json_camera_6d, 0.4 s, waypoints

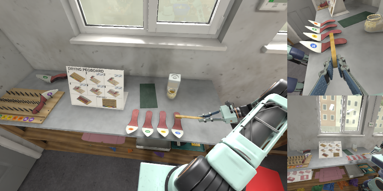R 386 154 783, -82 28 49, 14 -75 65, 13. Base. Head 6 49. Camera 757, 0 -66 -75
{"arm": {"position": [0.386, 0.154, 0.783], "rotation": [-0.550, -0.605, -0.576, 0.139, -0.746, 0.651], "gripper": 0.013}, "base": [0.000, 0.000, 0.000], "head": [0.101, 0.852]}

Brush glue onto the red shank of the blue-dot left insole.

{"arm": {"position": [0.386, 0.154, 0.783], "rotation": [-0.550, -0.605, -0.576, 0.139, -0.746, 0.651], "gripper": 0.009}, "base": [0.000, 0.000, 0.000], "head": [0.098, 0.850]}
